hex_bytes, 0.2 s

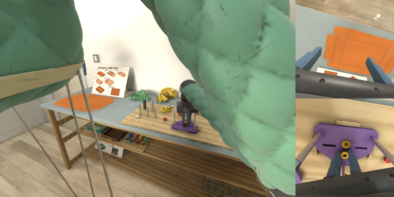R 196 416 699, 2 98 18, -99 0 12, 19. L -513 170 1028, 0 100 0, -91 0 42, 110. Base. Camera 458, -2 36 93, 100 5 0

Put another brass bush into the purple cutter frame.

80180480C800800800FEE800800800800800800000800800800
